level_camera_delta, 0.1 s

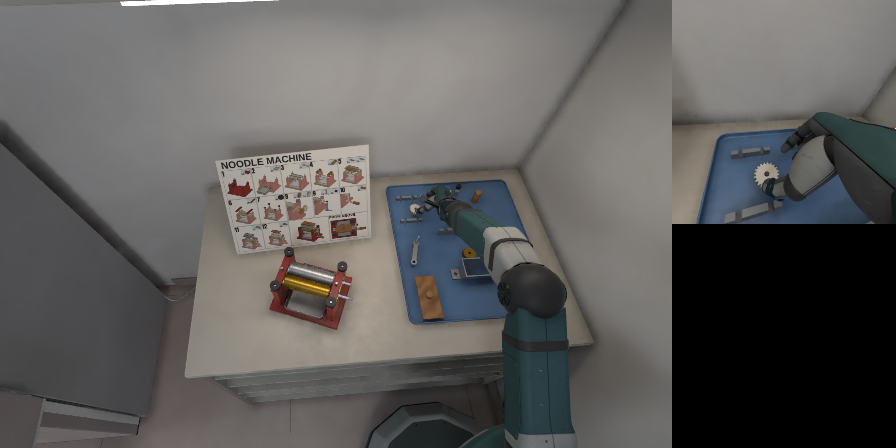R 281 957 674, -42 87 27, 52 -1 85, 29, tips 15 16 124, 15 78 126, 6 44 74. Base. Camera 1012, 0 85 53, 100 0 0

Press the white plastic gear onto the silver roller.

R495518504499500500499t500500500i500500500m500500500 B500500500
